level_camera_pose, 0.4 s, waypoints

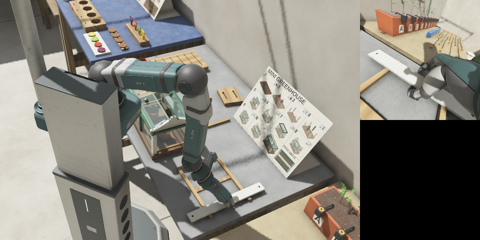R 238 1209 850, 34 91 22, 58 -2 -81, 40, tips 15 9 124, 15 84 126, 6 44 75. Base. Camera 1233, 3 68 73, 100 -5 0
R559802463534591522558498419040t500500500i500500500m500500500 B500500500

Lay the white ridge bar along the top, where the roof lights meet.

R559802462534591522558498419029t500507500i500492500
